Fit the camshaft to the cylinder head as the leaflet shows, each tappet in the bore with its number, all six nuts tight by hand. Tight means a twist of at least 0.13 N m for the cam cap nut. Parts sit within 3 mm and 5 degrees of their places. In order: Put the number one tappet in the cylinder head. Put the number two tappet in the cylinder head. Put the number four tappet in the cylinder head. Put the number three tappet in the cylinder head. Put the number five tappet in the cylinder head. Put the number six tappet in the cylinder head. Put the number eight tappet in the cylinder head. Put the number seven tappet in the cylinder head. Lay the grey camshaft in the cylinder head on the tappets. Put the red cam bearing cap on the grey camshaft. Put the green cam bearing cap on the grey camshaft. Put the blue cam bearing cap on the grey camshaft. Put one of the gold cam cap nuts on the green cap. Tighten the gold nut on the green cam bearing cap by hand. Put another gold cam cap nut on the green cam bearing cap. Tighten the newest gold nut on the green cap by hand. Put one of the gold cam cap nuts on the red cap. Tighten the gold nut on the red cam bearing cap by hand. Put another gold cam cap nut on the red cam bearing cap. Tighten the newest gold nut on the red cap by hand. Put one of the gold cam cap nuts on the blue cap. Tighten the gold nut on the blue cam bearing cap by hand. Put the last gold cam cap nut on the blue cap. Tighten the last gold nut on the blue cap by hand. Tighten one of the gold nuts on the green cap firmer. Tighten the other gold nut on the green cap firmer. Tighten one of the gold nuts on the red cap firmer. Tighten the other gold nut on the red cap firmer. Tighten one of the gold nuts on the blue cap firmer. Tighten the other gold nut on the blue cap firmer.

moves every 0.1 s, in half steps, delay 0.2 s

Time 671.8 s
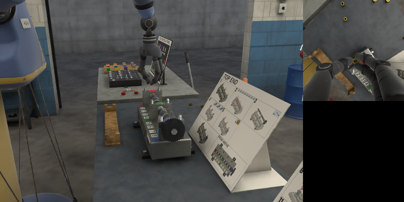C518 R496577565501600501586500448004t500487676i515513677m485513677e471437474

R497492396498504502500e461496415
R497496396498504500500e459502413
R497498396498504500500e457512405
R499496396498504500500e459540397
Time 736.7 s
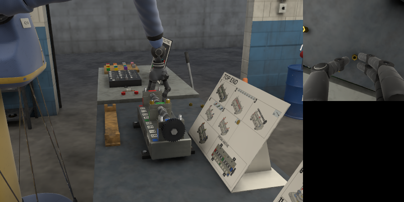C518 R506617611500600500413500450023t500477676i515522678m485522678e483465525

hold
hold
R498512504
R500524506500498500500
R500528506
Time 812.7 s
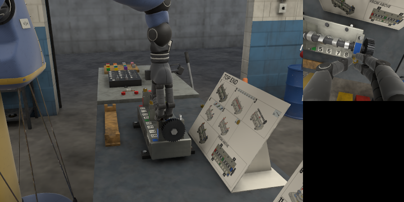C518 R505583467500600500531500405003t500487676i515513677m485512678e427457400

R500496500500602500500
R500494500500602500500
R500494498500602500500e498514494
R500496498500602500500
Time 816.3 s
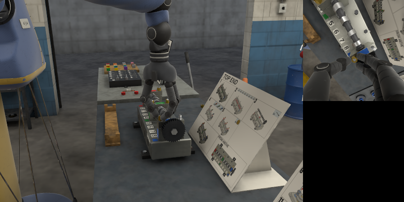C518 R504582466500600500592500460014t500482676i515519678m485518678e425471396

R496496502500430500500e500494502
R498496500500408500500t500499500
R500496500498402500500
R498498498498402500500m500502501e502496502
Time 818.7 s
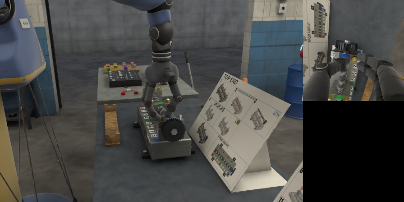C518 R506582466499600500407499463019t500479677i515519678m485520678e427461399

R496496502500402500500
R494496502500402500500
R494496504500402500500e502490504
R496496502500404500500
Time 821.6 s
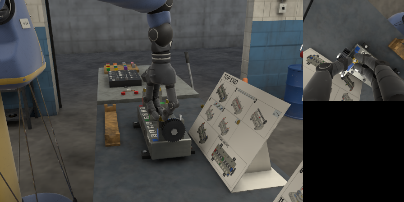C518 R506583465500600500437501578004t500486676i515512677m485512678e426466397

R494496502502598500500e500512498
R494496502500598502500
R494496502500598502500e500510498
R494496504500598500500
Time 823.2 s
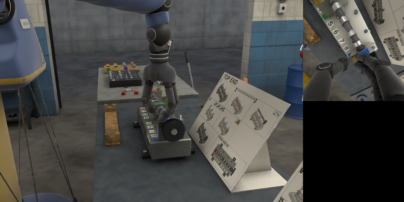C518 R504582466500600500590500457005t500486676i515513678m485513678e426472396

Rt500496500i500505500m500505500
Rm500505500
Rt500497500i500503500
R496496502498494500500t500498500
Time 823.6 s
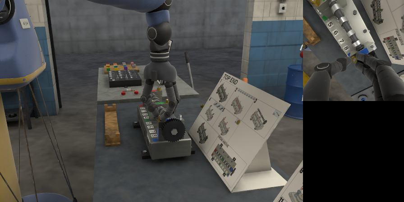C518 R504582466500600500590500456012t500482676i515517678m485517678e425471396

R496496502498460500500t500498500
R498496502500422500500i500501500
R498498500500404500500e496498496
R498498498500402498500
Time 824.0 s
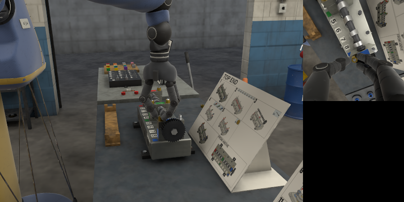C518 R504582466500600500597500475017t500480676i515519678m485519678e426471396

R498498500498402498500m500503501e500492502
R498498500498400500500
R500494502498400500500
R500496500500402500500e500492502
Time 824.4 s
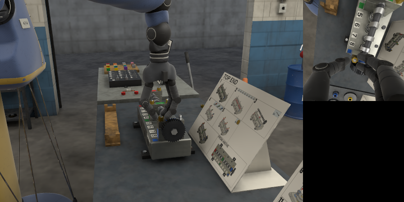C518 R504582465500600500589500545018t500479676i515519678m485519678e425469396

R500496500500402500500
R500496500498400500500
R498496502498400500500e504492504
R500496504498402500500
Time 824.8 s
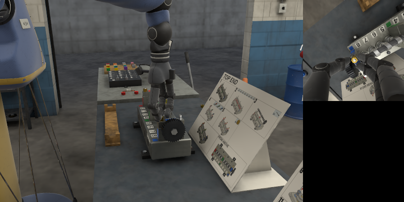C518 R505582465500600500536500593018t500479676i515519678m485520678e425467396

R500496504500402500500e502488504
R500498502500402500500
R500496502500400498500
R500498502498400500500t500498501e504494504
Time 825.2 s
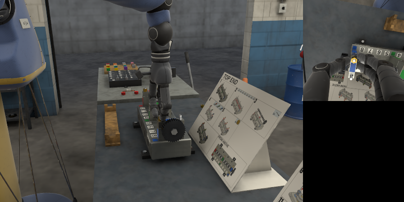C518 R505582465500600500465500594017t500480676i515519678m485520678e426465397

R498498504498402500500t500499501
R500498506500402500500t500498501e504488506
R500498504500402500500t500498501
R498496504500400498500
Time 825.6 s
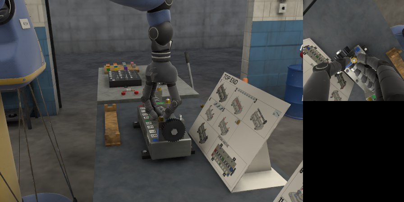C518 R505582465500600500412500547017t500480676i515519678m485520678e427463398

R496496506498400498500e502490504
R496496504498402500500
R498496506500402500500
R496498504500402500500e500490502
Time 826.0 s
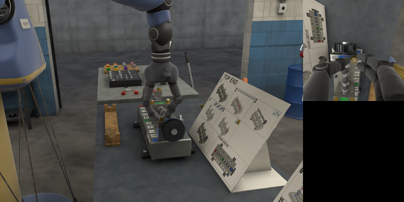C518 R506582466500600500403500476018t500479677i515519678m485520678e427461399

R496496502500402498500
R496494504500400498500
R494498504498400500500e504492506
R496498502498402500500e504484508
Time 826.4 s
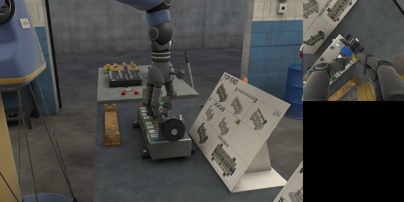C518 R505582466500600500443500418018t500479677i515519678m485520678e427458400

R496496502500402500500t500501500
R496498502500426500500t500505500i500497501m500495500
R498504504500466500500
R498504504500492500500t500505500i500496500e502516496
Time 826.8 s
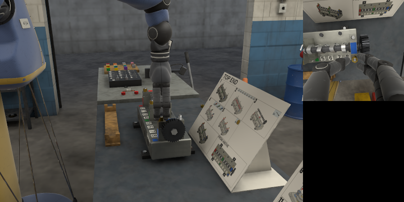C518 R505582467500600500511500401018t500479677i515519677m485520678e427455401

Rt500501500i500499500m500499500
Rt500504498i500497499m500497499
Rt500506497i500495498m500495498
Rt500507497i500494498m500494498
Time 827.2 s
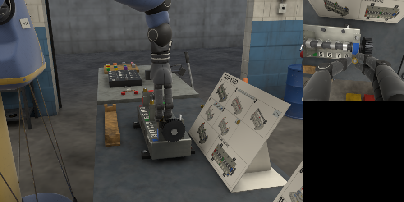C518 R505583467500600500519500402009t500485676i515515678m485515678e428456401

R498496502500526500500t500504499i500496499m500497499
R500496502500564500500
R500496500500590500500m500497499e500512496
R500496500500598500500t500504499i500496499m500496499
R500496500500600500500t500506498
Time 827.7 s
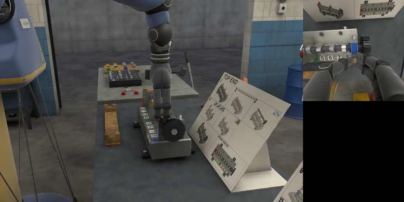C518 R505583467500600500497500400005t500487676i515514678m485514677e428457401

R500496500500600500500i500495499m500496499e502520496
R498496498500600500500i500495498
R498496498500600500500t500507498m500496499e500514496
R498496500500598500500t500507497
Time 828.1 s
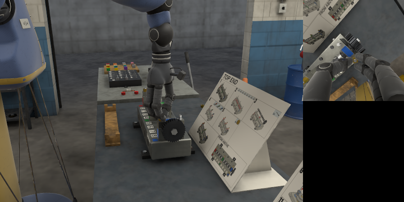C518 R506583467500600500432500427004t500487676i515513678m485513677e428460400

R498496500500598500500e500514496
R496496498500600500500
R496496498500600500500t500506498i500497499m500497499e498512496
R494496498500598500500
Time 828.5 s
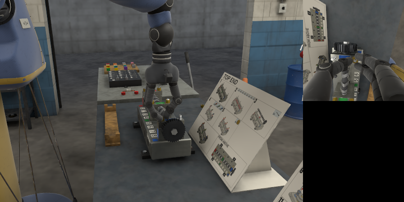C518 R506583466500600500400500491003t500487676i515513678m485512678e427463399

R494496500500598500500t500507497e498510496
R494498500502598500500t500506497
R494496500502600500500i500498499m500498499
R494496500500600500500t500505498e498510496
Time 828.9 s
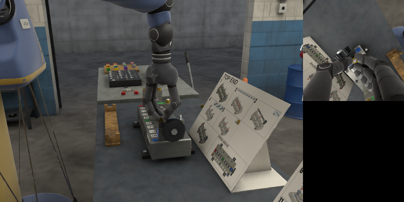C518 R506583465500600500420500560004t500486676i515512677m485512678e426465398

R494498502500598500500t500507498i500497499m500497499
R494496502500598500500t500507497
R492496502502600500500e498514496
R494496504502600500500e500510498
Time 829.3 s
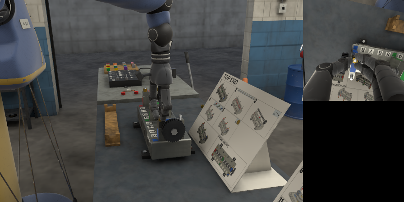C518 R505583465500600500480501598004t500487676i515513677m485513678e426467397

R494496504502598500500
R494496504502598500500
R496496504500598500500e502510500
R496496506500600500500
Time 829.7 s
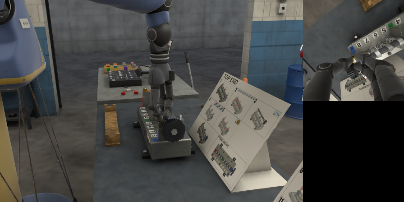C518 R504583465500600500550500587003t500487676i515513678m485513678e425469396

R496496506502600500500t500506498i500496498m500495498e502506502
R498498504502600500500
R498496504500598500500
R498496504500598500500e502508500
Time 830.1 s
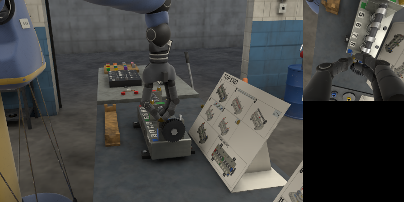C518 R504583465500600500595500531003t500488676i515513678m485513678e425471396

R500496504502586500500t500504498i500498499m500497499
R500494504500552500500t500501500i500499500m500499500e500496500
R500492502t500499500i500501500m500502500
Rt500497500i500503500m500503500
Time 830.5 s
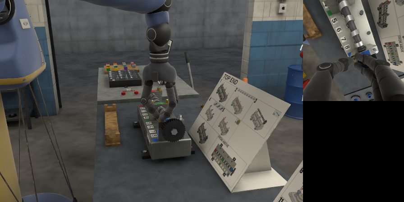C518 R504582466500600500593500463002t500488676i515512677m485512677e426472396

Rt500496499i500505500m500505500
Rt500494500i500506501m500506501
hold
R496496502500488498500t500496501i500503501
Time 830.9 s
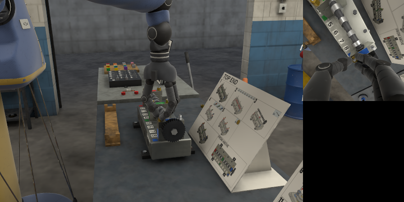C518 R504582466500600499590500456007t500485676i515514677m485514677e426471396

R496496500500452498500m500502500e496494498
R498496500500420500500i500502500
R498496500500406500500
R498498500500404500500i500501500e498494500
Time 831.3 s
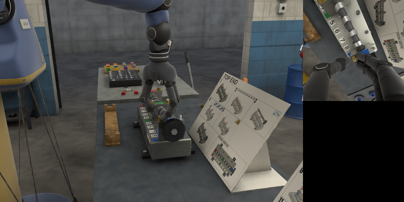C518 R504582466500600500595500470017t500480676i515518678m485519678e425470396

R498498498498402500500
R500494500498402500500
R498496500500404500500e500498500
R500496500500404500500
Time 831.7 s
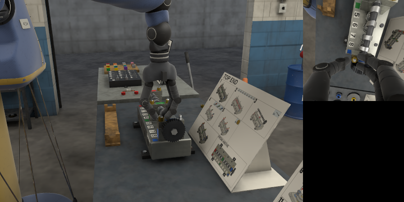C518 R504582465500600500592500539018t500479677i515519678m485519678e425468396

R500496500498404500500e502492502
R498498502498402500500
R500496502498402498500e502492504
R500496502500404498500
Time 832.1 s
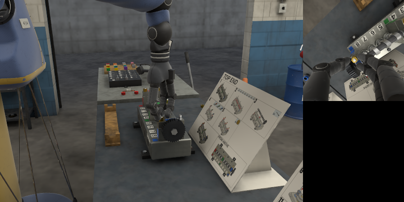C518 R505582465500600500545500589018t500479677i515519678m485519678e425467397

R500496502500404500500e502490504
R500498502498404500500
R502496506498402498500
R500500504500402500500e504496504
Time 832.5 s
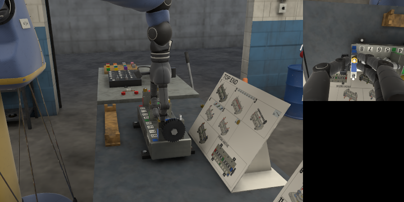C518 R505582465500600500475500597018t500479676i515519678m485519678e425465397

R500498504500404500500
R500496504500404500500e504488506
R498498504498402500500t500497501
R498496504498402498500t500499500
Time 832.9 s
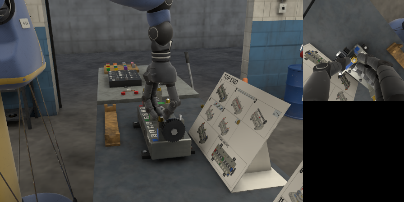C518 R506582465500600500418500557017t500481676i515519678m485519678e426463398

R496498504500404498500e502488506
R496496504500404500500
R498494506500404500500
R496498504498410500500t500504500i500497500m500496500
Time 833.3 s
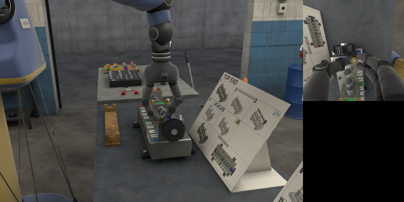C518 R506582466500600500401500489019t500479677i515519678m485519678e427460399

R498500504500442498500t500505500i500496500m500495500
R498502504i500496500
R498502502500498500500t500504500i500496500m500496500
R498500502500508500500t500501500i500499500m500499500
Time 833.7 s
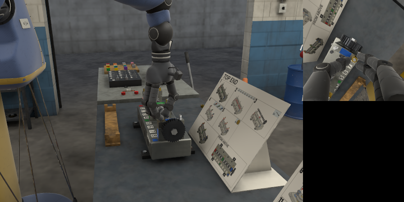C518 R506582466500600500424500435013t500482677i515518678m485517678e427458400

R500498502500540500500t500504498i500498499m500497499e502504500
R500496500500576500500m500498499
R498496498500596500500t500502499e500514496
R496496498500600500500t500502499i500498499
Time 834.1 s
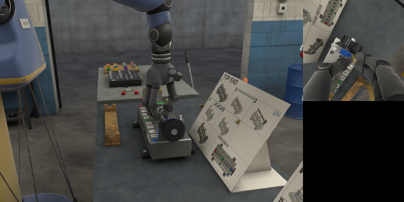C518 R506583466500600500418500443008t500485676i515515678m485514678e428459400

R496496498500600500500i500497499m500498499e498514494
R498496498502598500500t500504498
R496496498502598500500t500505498m500497499e498514496
R496498498500600500500t500505498i500497499
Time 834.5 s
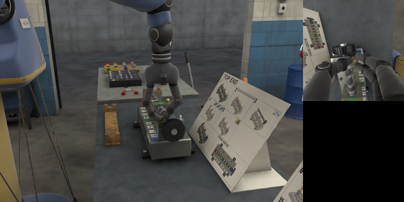C518 R506583466500600500401500511006t500485676i515514677m485513677e427461399

R494496500500600500500
R494496500500600500500m500497499e498512496
R494498500502598500500t500502500i500500501m500499500
R494498502502598500500i500501501
